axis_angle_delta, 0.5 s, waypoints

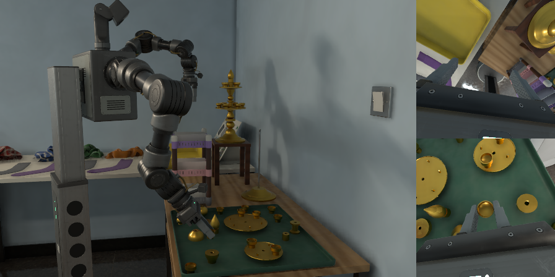R 205 -621 61, 57 -31 -77, -47 -88 1, 31. L 587 243 438, 0 0 -100, 0 -100 0, 110. Base. Camera -355 -1553 545, 50 85 -16, 86 -51 0

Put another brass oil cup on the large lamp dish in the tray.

right position: 11.3 5.2 1.0; rotation: 0.02 -0.01 1.00 11.2; gripper: 0.1
left position: 0.0 0.0 0.0
